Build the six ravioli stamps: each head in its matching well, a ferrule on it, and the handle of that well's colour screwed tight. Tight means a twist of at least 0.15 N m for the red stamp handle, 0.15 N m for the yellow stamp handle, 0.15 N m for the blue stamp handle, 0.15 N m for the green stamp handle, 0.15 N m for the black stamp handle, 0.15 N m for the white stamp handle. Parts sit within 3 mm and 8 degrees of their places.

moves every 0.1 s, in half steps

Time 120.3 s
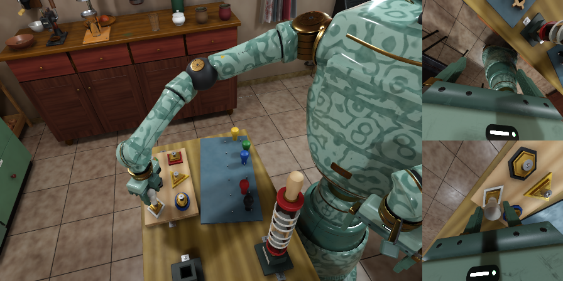C545 R440682368500600500525500597046e487598414 L581653312497600498436500577110e625586256

R500500502500384500500
R502498500500382500500
R502498500500382500500e500504502
R500498500500382500500
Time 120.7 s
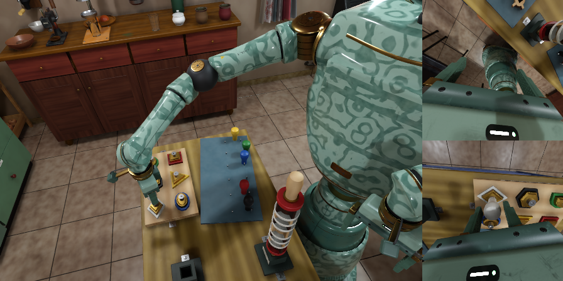C545 R440682368500600500440500580046e487600415 L581653312497600498436500577110e625586256

R500498500500382498500
R500500500500384498500
R500500500498384500500e500504504
R500500502498384500500
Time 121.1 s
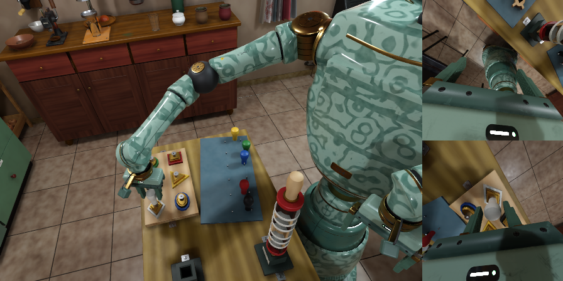C545 R440682368500600500400500503046e488601416 L581653312497600498436500577110e625586256

R502498502500384500500
R502500500500382500500
R500500500500382500500
R500500500498384500500e500500502
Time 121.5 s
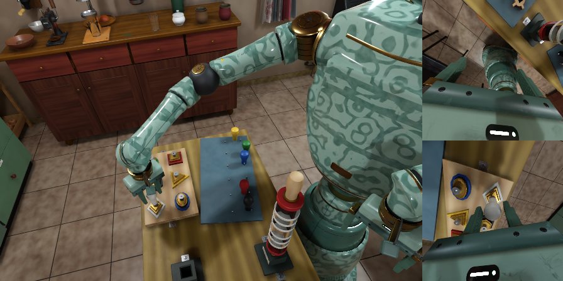C545 R440682367500600500435500424046e488603416 L581653312497600498436500577110e625586256

R502500502498382500500
R500498502500382500500
R500498500500382500500
R500500500498382500500
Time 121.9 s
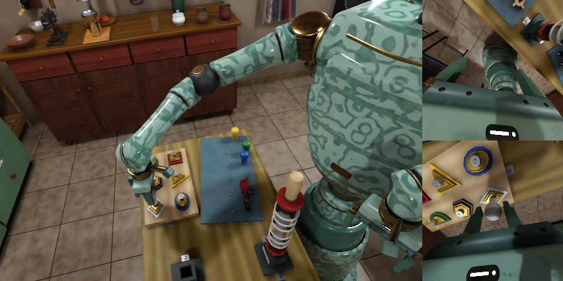C545 R440682368500600500519500402046e488604416 L581653312497600498436500577110e625586256

R502500500498410500460
R502500502500458500460
R500498500500490500466
hold
